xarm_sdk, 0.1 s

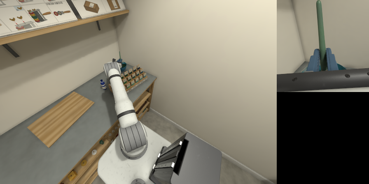R 700 -601 993, 31 -95 1, -95 -31 -1, 14. Base. Camera -32 86 1574, 37 -53 -76, -82 -57 0
arm.set_servo_cartesian([700.5, -600.5, 993.0, -35.2, -89.3, 143.0])
arm.set_gripper_position(109)
base.move(0.0, 0.0, 0.0)

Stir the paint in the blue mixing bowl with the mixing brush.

arm.set_servo_cartesian([707.5, -578.8, 992.7, -33.3, -89.3, 141.1])
arm.set_gripper_position(3)
base.move(0.0, -0.1, 0.0)
